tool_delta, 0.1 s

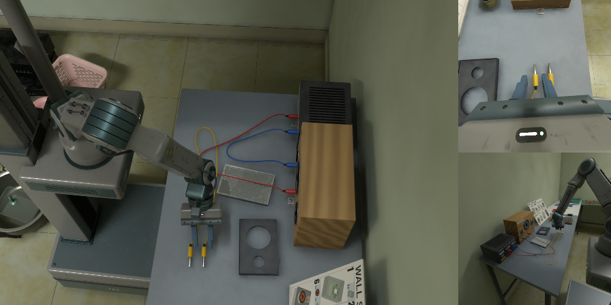R -110 1400 516, 1 78 -62, -100 0 -1, 30. Camera 2252, -2 86 50, 100 3 0

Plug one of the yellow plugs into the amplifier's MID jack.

R488500519498500501500
